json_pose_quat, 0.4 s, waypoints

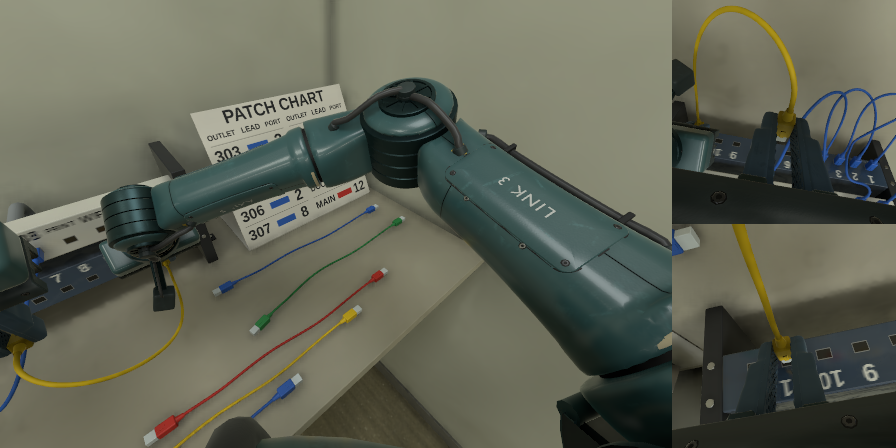R 526 162 93, 58 25 -78, -40 92 0, 13. L 327 216 205, 29 12 -95, -38 93 0, 13. Base. Head -17 39. Camera 111 -25 445, 74 -23 -63, -30 -95 0
{"right": {"position": [0.526, 0.162, 0.093], "rotation": [0.326, -0.191, 0.923, 0.070], "gripper": 0.013}, "left": {"position": [0.327, 0.216, 0.205], "rotation": [0.156, -0.191, 0.969, 0.033], "gripper": 0.013}, "base": [0.000, 0.000, 0.000], "head": [-0.301, 0.681]}

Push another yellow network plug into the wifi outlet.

{"right": {"position": [0.540, 0.167, 0.094], "rotation": [0.327, -0.190, 0.923, 0.070], "gripper": 0.007}, "left": {"gripper": 0.007}}
